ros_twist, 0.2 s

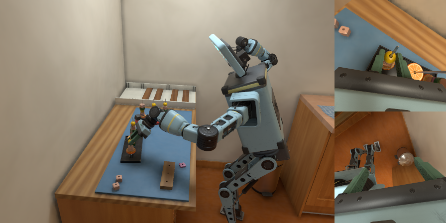R 157 -396 1195, 0 0 -100, 1 -100 0, 110. L 595 547 1003, 58 42 -70, 60 -80 2, 27. Base. Camera 29 1569 1761, 30 -84 -45, -94 -34 2

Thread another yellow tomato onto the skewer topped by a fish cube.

right_twist: {linear: {x: 0.000, y: 0.000, z: 0.000}, angular: {x: 0.00, y: 0.00, z: 0.00}}
right_gripper: {position: 0.110}
left_twist: {linear: {x: -0.001, y: 0.001, z: -0.056}, angular: {x: -0.05, y: 0.00, z: 0.01}}
left_gripper: {position: 0.025}
cmd_vel: {linear: {x: 0.000, y: 0.000}, angular: {z: 0.00}}
